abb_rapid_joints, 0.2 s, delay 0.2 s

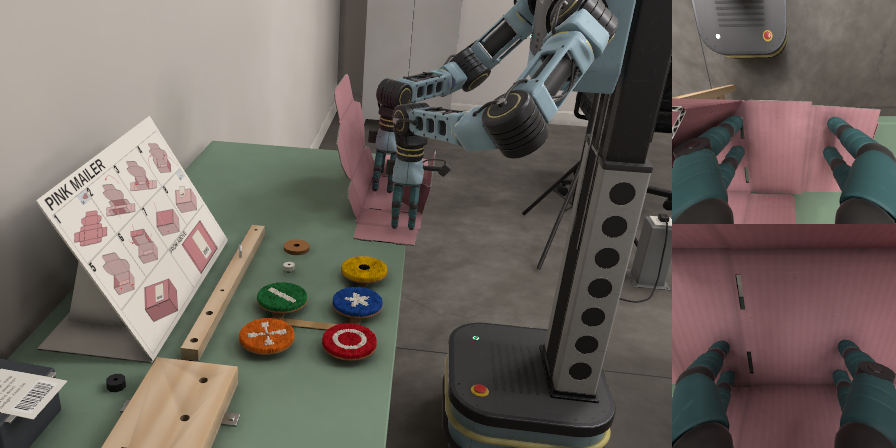R joints 37 12 -62 82 36 -90 -32, 437 -28 775, 3 0 -100, 4 100 0, 112, tips 19 -64 131, 19 64 131, -19 64 131, -19 -64 131. L joints 39 52 -71 110 54 -79 -35, 376 201 785, 0 0 -100, 2 100 0, 88, tips 19 53 131, 19 -51 132, -19 -53 131, -19 53 131. Torso joints 735. Base. Camera 358 1616 1432, 11 -89 -44, -99 -14 3
T_ROB_R: MoveAbsJ [36.7,12.2,-62.2,81.8,35.9,-90.0,-32.3], vmax, fine, tool0;
T_ROB_R: g_MoveTo 111.7;
T_ROB_R: Set_thumb [18.7,-64.4,131.0];
T_ROB_R: Set_index [18.6,64.1,130.8];
T_ROB_R: Set_middle [-18.6,63.8,131.2];
T_ROB_R: Set_ring [-18.6,-64.2,130.9];
T_ROB_L: MoveAbsJ [38.5,51.9,-71.2,110.2,53.7,-78.9,-34.5], vmax, fine, tool0;
T_ROB_L: g_MoveTo 87.5;
T_ROB_L: Set_thumb [18.5,52.9,130.9];
T_ROB_L: Set_index [18.6,-50.8,131.7];
T_ROB_L: Set_middle [-18.6,-52.9,131.5];
T_ROB_L: Set_ring [-18.6,53.3,131.1];
Set_torso [735.2];
Set_base [0.0,0.0,0.0];

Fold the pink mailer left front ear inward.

T_ROB_R: MoveAbsJ [36.4,11.7,-62.9,80.4,35.1,-89.1,-32.1], vmax, fine, tool0;
T_ROB_R: g_MoveTo 97.5;
T_ROB_R: Set_thumb [18.5,-58.4,133.0];
T_ROB_R: Set_index [18.6,55.2,133.7];
T_ROB_R: Set_middle [-18.6,63.9,130.2];
T_ROB_R: Set_ring [-18.6,-62.6,131.7];
T_ROB_L: MoveAbsJ [38.5,46.1,-72.6,110.6,50.4,-82.0,-29.2], vmax, fine, tool0;
T_ROB_L: g_MoveTo 91.1;
T_ROB_L: Set_thumb [18.5,52.7,131.3];
T_ROB_L: Set_index [18.6,-53.8,131.0];
T_ROB_L: Set_middle [-18.6,-52.9,130.6];
T_ROB_L: Set_ring [-18.6,53.9,130.4];
Set_torso [734.4];
Set_base [0.0,0.1,0.0];
